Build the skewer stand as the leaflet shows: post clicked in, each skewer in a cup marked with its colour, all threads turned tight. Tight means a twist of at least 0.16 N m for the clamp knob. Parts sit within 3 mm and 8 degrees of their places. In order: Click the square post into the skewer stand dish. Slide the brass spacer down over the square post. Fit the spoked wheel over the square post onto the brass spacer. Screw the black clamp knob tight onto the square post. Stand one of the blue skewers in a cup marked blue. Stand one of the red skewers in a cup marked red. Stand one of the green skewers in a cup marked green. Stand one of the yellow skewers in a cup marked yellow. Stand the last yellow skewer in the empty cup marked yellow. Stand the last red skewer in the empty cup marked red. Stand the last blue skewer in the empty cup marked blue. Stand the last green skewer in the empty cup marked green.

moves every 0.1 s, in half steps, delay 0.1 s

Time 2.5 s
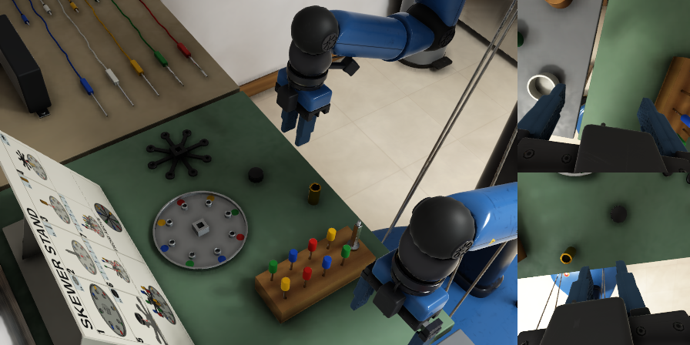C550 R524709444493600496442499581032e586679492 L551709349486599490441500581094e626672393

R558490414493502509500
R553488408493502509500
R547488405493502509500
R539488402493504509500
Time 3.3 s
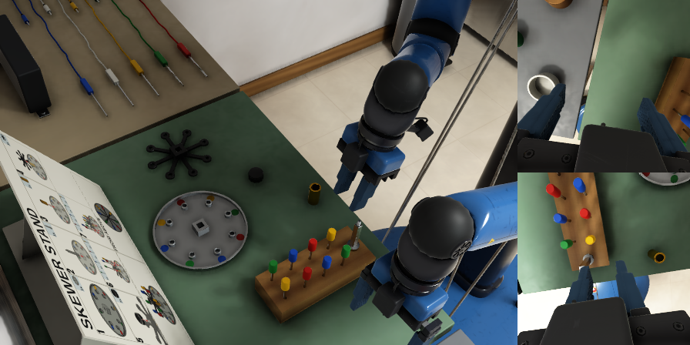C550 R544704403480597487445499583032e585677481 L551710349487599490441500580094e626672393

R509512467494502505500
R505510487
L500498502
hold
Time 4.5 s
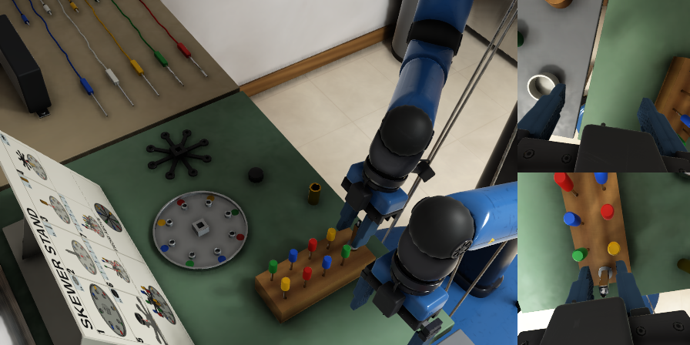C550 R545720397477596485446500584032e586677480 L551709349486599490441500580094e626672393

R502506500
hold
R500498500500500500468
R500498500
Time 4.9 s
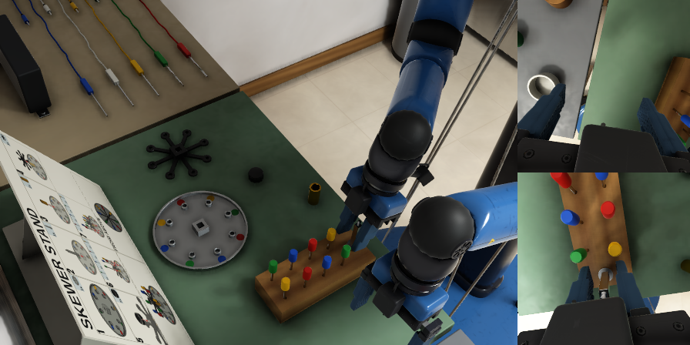C550 R545722397477596485446500584032e586677480 L551709349486599490441500580094e626672393

hold
hold
hold
hold
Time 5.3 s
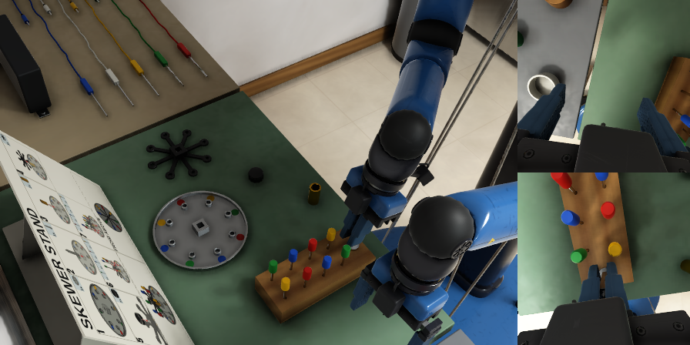C550 R545722397477596485446500584009e586677480 L551709349486599490441500580094e626672393

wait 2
R500482502
R500464502
R494456505
R485456512
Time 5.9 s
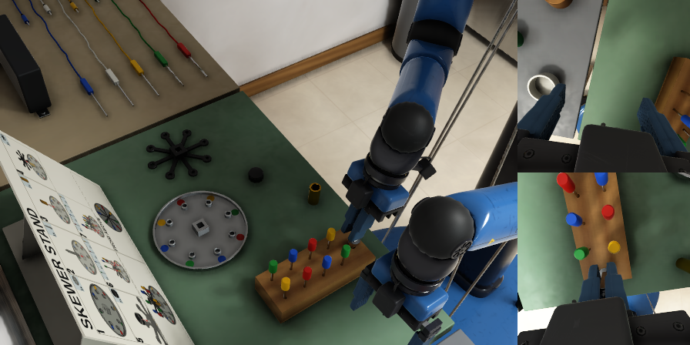C550 R545715398477596485446500584009e586677479 L551709349486599490441500580094e626672393

R469468527
R454484541500498500500
R452498543
R456504539
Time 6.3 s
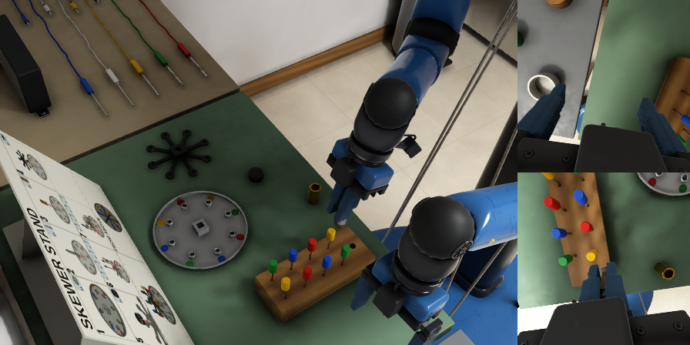C550 R537711404478596485445501583009e585677481 L551709349486599490441500580094e626672393

R444508542
R427512549
R414516549
R405516539
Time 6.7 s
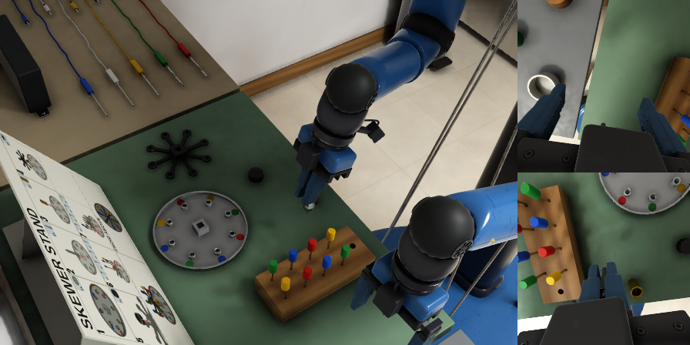C550 R523714414478596485445501583009e583678484 L551709349486599490441500580094e626672393

R398516526
R395514510
R395514492
R397512476
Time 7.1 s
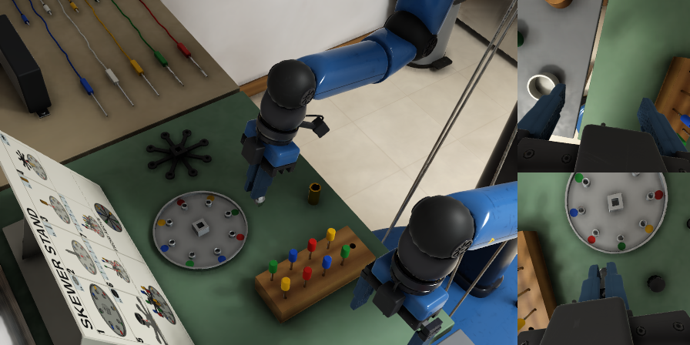C550 R501717418478596485445501583009e574676480 L551709349486599490441500580094e626672393

R403510469
R413510470
R433508476
R458506484500498502500
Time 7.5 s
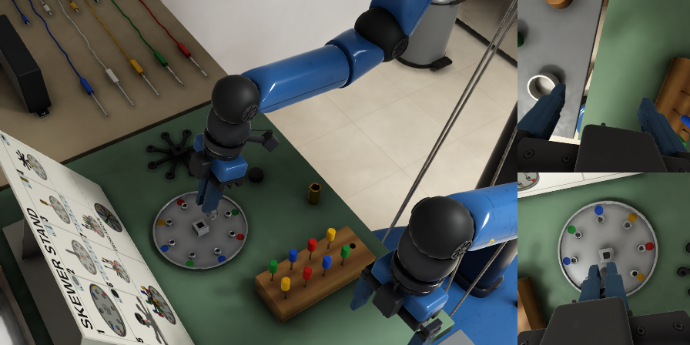C550 R480721412478596485445500583009e558668470 L551709349486599490441500580094e626672393

R481502492
hold
hold
hold
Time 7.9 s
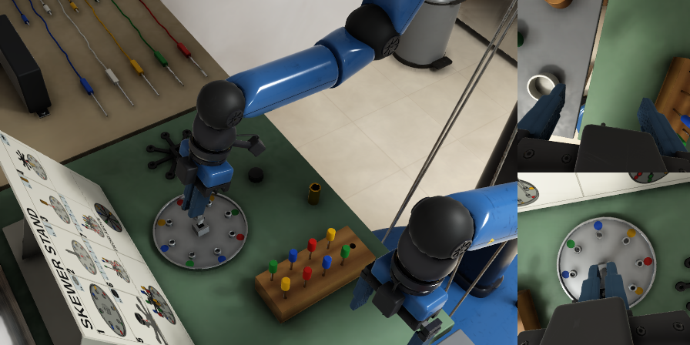C550 R476721411477596485444500583009e554665468 L551709349486599490441500580094e626672393

hold
hold
R500506500
R502514500
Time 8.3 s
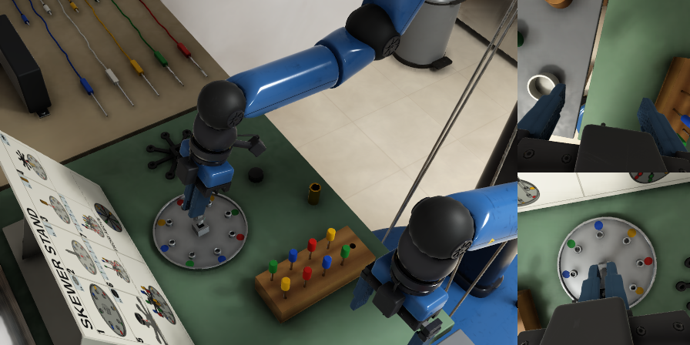C550 R476721411477596485444500583009e554665468 L551709349487599490441500580094e626672393

R502516500
R502514500
R500508500
hold
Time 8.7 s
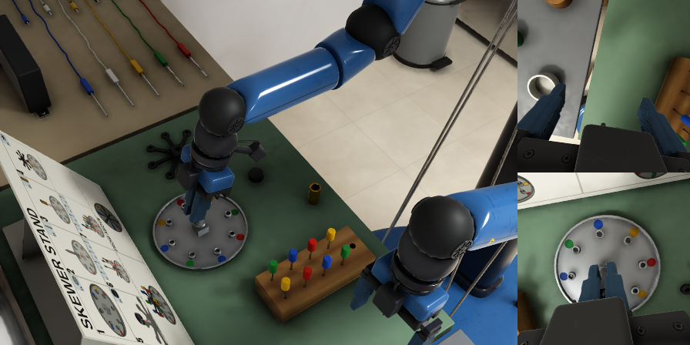C550 R477725411477596485444500583009e554665468 L551709349486599490441500580094e626672393

hold
R500506500
R500512500
R500514500
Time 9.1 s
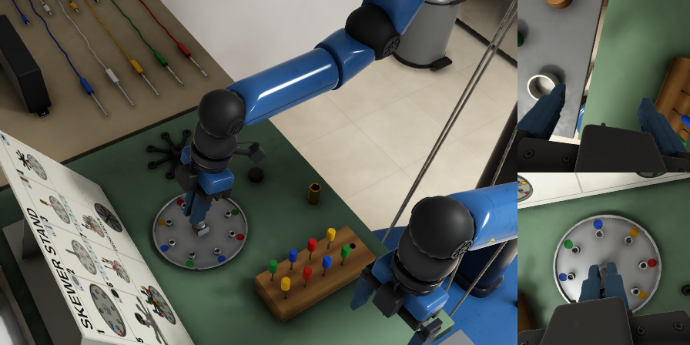C550 R477726410477596485444500583009e554665467 L551709349486599490441500580094e626672393

R500516500
R500522500
R500528500
hold
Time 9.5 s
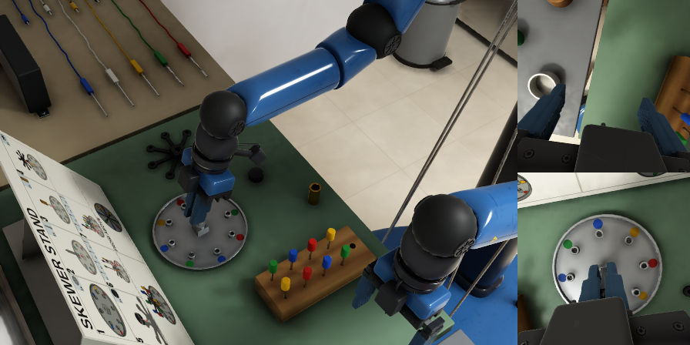C550 R477727411476596484444500583009e554665467 L551709349486598490441500580094e626672393

hold
hold
R500516500
R500506500502500498519
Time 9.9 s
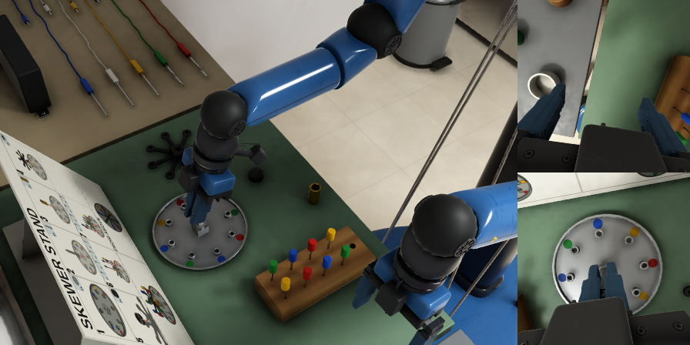C550 R477727411476596484444500583009e554665467 L551709349486599490441500580094e626672393

hold
R500504500
hold
hold
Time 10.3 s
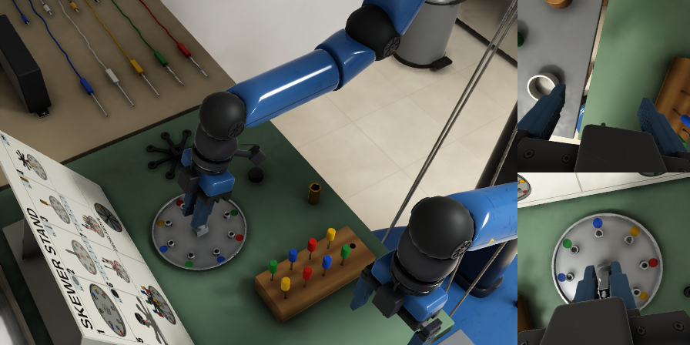C550 R477727410477596485444500583026e554666468 L551710349487599490441500580094e626672393

hold
hold
R500500500
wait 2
R500482500
R500464500
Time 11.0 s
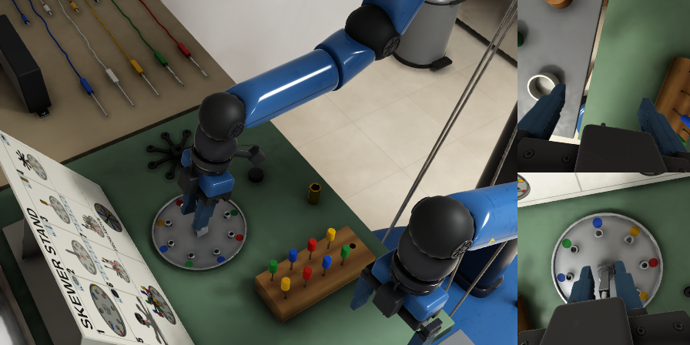C550 R477727410477596485444500583028e554665467 L551709349486599490441500580094e626672393

R500450500
R502444502500500500516
R515458505
R531482511
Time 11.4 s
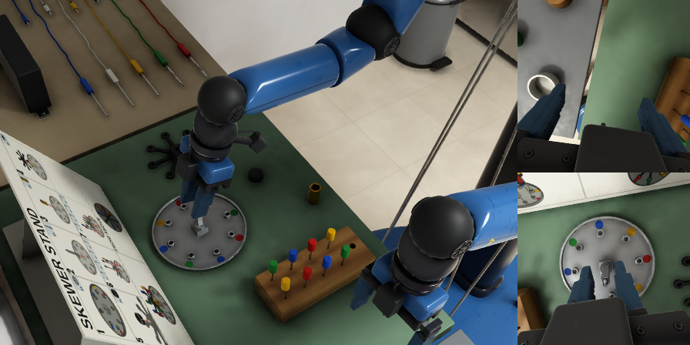C550 R477717410477596485444500583028e554665467 L551709349486599490441500580094e626672393

R556500521500500498500
R577508527
R590512531502498498500
R594514535
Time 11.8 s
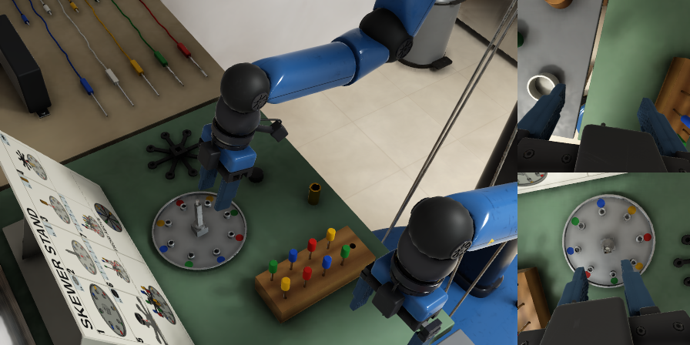C550 R491716415478596485444500583044e567673475 L551710349487599490441500580094e626672393

R594514533
R596514533500498498500
R596514533
R594514533502498498500
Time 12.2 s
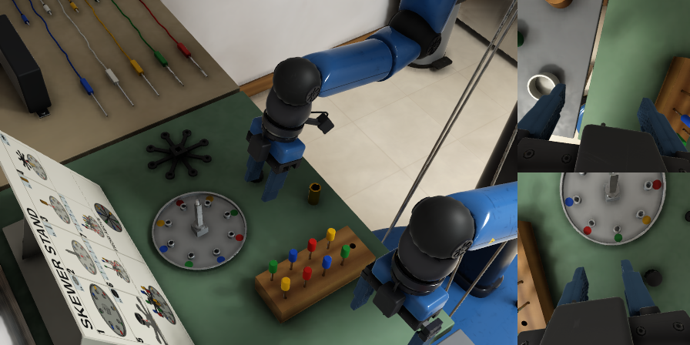C550 R509718422479597485443500582044e579677484 L551709349486599490441500580094e626672393

R588516532
R575518529502498498500
R552520519
R529522509
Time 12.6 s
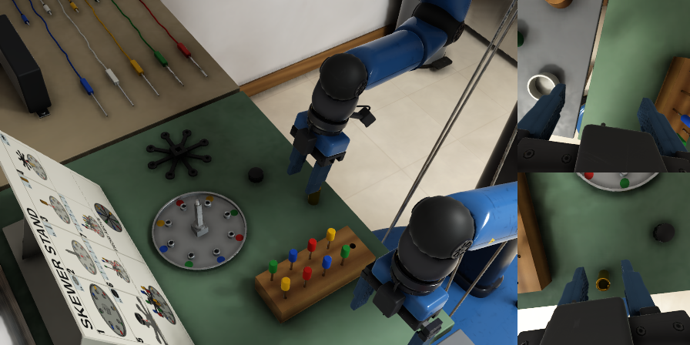C550 R529722430480597486442500581044e593679498 L551709349486599490441500580094e626672393

R510514503
R502504500
hold
R500500500
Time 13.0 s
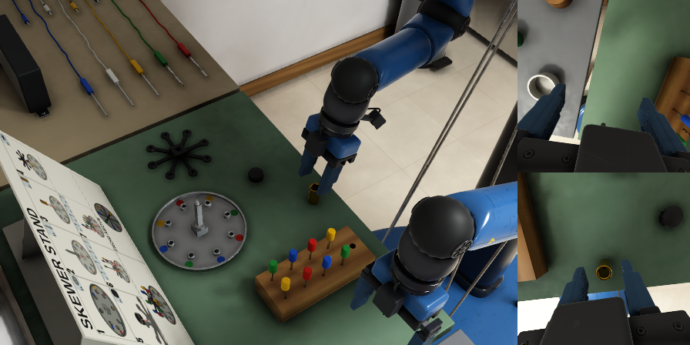C550 R532725430480597486442500581044e594679499 L551709349487599490441500580094e626672393

R500504500
R500520500
R500538498
R500542498
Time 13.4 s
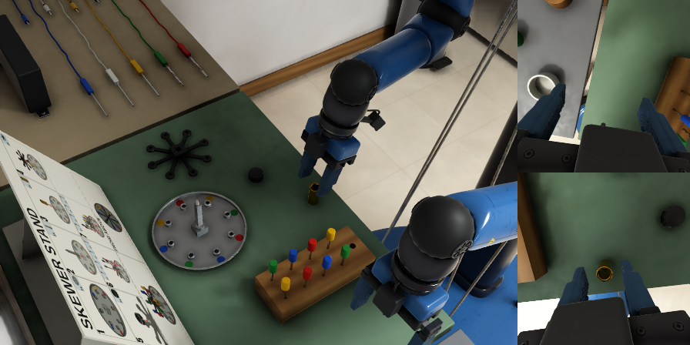C550 R532727430480597486442500581044e594679499 L551709349486599490441500580094e626672393

R500536500
R500520500
hold
hold
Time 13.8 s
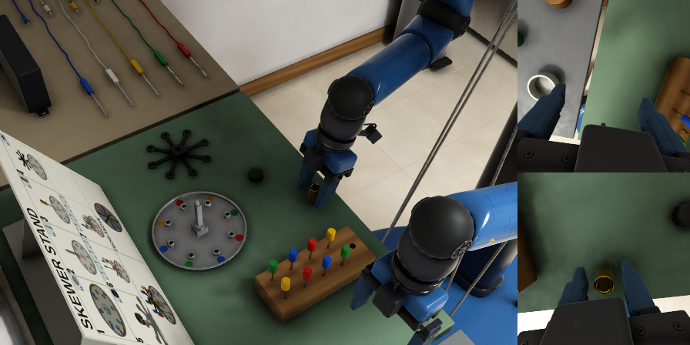C550 R531734430480597486442500581044e595679499 L551709349487599490441500580094e626672393

R500498500500500500460
R500500500500500500460
R500500500500500500460
R500500500500500500464
hold
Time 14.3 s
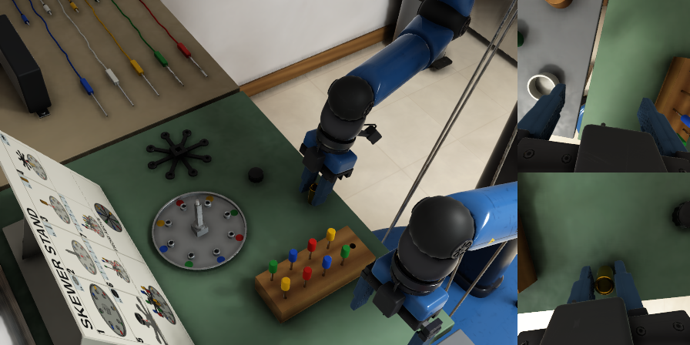C550 R531734430480597486442500581021e595679499 L551709349486599490441500580094e626672393

hold
hold
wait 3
R490488497
R475476492
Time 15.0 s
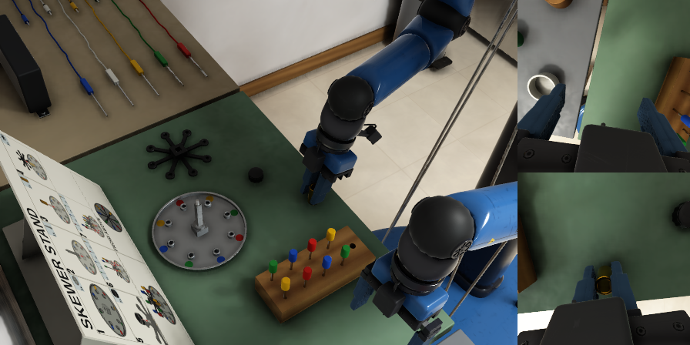C550 R531734430480597486442500581021e595679499 L551709349486599490441500580094e626672393

R452466483
R431460477500498500500
R417456472
R410454469
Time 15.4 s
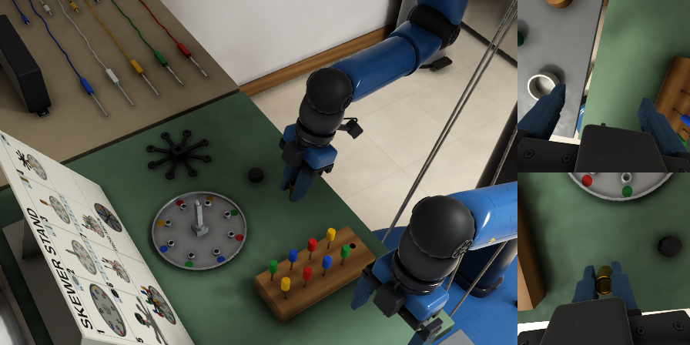C550 R519726426481597485441500581021e588679492 L551709349486599490441500580094e626672393

R408454469
R408452469
R411452471500498500500
R411452471
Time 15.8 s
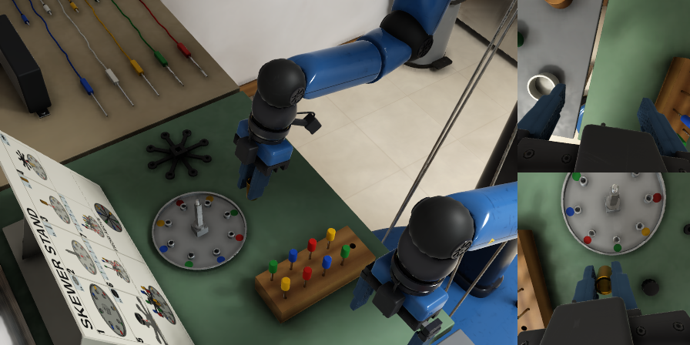C550 R499716419481597486441500581021e572675479 L551709349486599490441500580094e626672393

R415456470
R423462473500500502500
R444480479
R465498487
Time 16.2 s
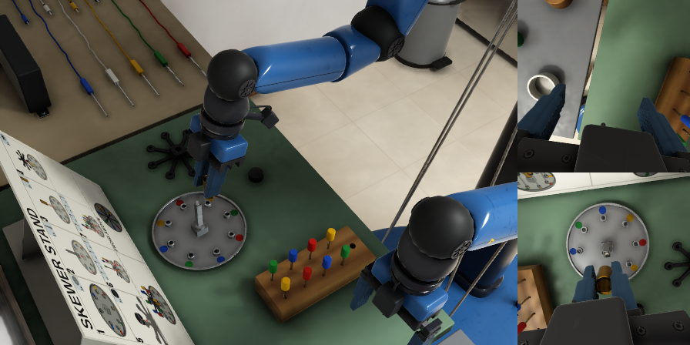C550 R480708412481597486440500580021e554665468 L551710349487599490441500580094e626672393

R485504495
R498500500
hold
hold
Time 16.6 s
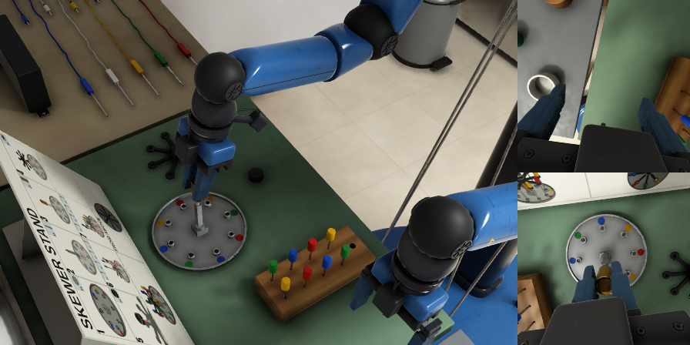C550 R478708411481597486441500580021e553664467 L551709349486599490441500580094e626672393

R498506498
R496514496498498500500
R496520496
R500522500
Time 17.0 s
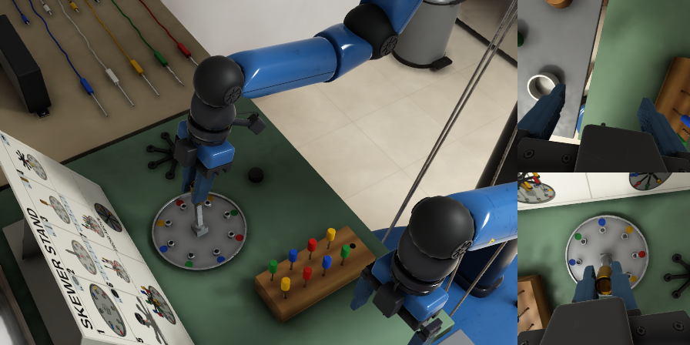C550 R477711411481597485440501580021e552664467 L551709349486599490441500580094e626672393

R500520502
R502518502
R502510500
hold
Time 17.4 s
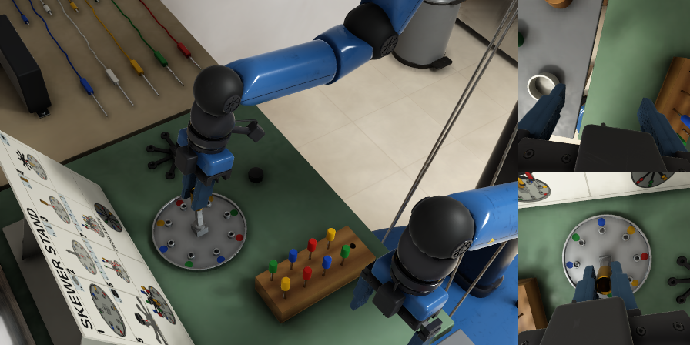C550 R477715411481597485440501580021e553665467 L551709349486599490441500580094e626672393

hold
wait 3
R500496500
hold
hold
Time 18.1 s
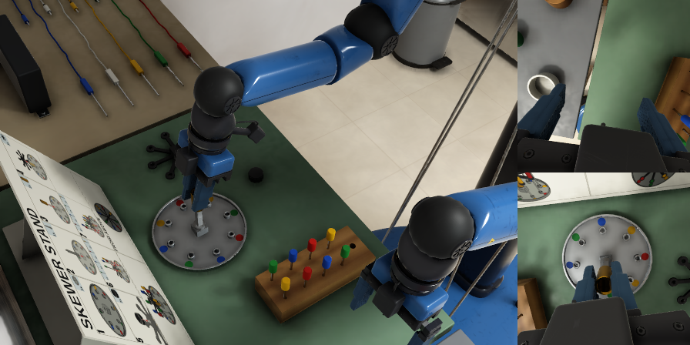C550 R477715411481597485440501580021e553665467 L551709349486599490441500580094e626672393

hold
R502518502
R502536502
R500548500
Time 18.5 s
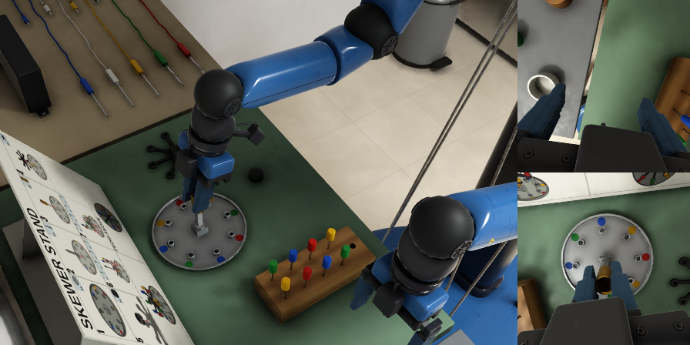C550 R478718411481597485440501580021e553665467 L551709349486599490441500580094e626672393

R500548500
R500538500
R500524500
R500510500
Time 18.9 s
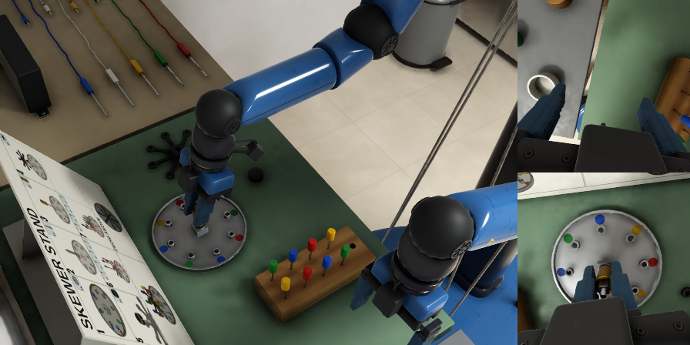C550 R477727411481597485440501580021e553665467 L551709349487599490441500580094e626672393

hold
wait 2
R502502500500500500517
hold
hold
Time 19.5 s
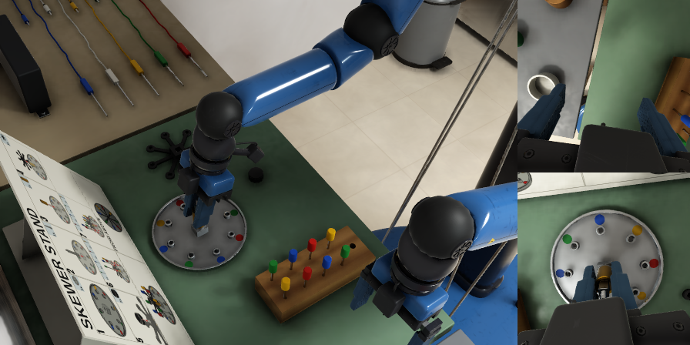C550 R477728411480597485440500580021e553665467 L551709349486599490441500580094e626672393

hold
hold
R500498500
hold
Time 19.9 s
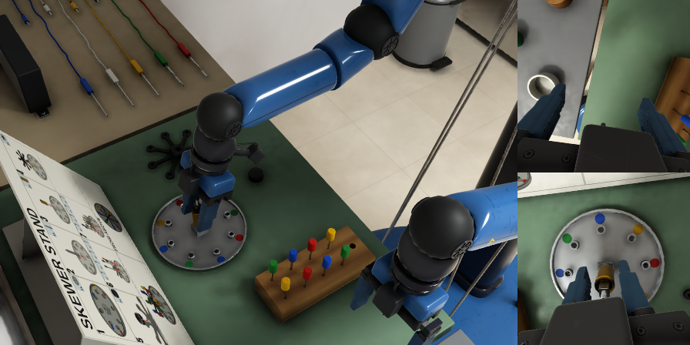C550 R478728411480597485440500580038e553665467 L551709349487599490441500580094e626672393

hold
hold
R500482500
R500464500
R500446500
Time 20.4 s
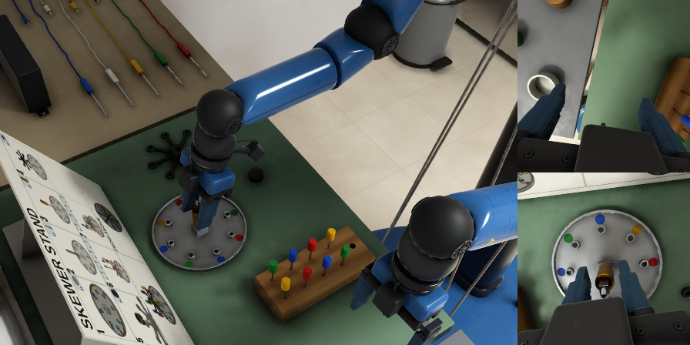C550 R478725411480597484440501580038e553665467 L551709349486599490441500580094e626672393

R500438502502500500512
R500444504502502498500
R501458512504502496500
R503480534505502493500
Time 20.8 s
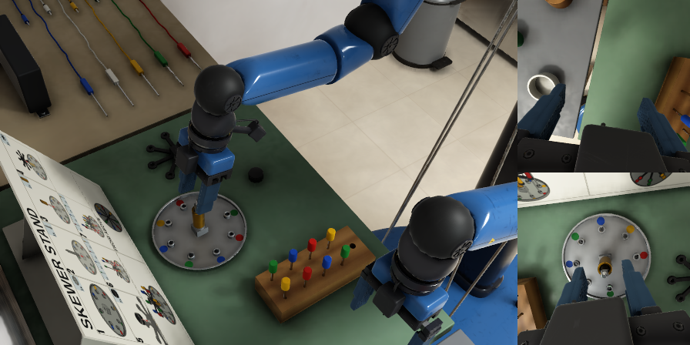C550 R478713412481597486440500580050e553665467 L551709349486599490441500580094e626672393

R505496554505502491500
R505508554503502494500
R503514548504502496500
R501524554506502495500
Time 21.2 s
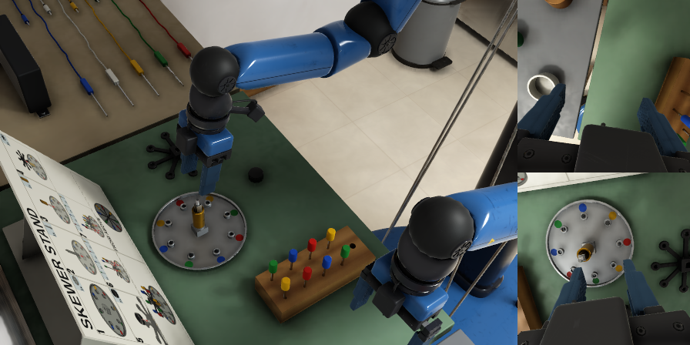C550 R478714423486598489442500581050e554667472 L551709349486599490441500580094e626672393

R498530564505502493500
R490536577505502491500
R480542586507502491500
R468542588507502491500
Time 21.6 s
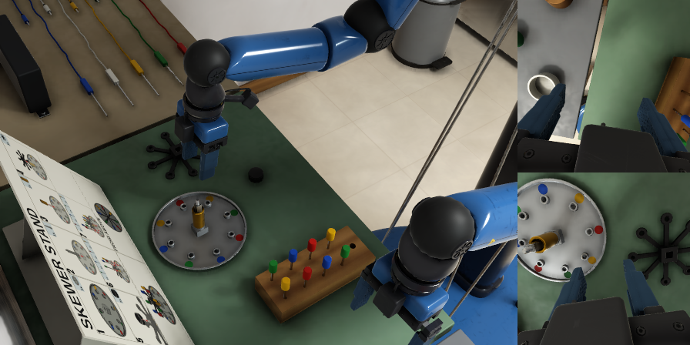C550 R477720437491599493443500582050e554668476 L551709349486599490441500580094e626672393

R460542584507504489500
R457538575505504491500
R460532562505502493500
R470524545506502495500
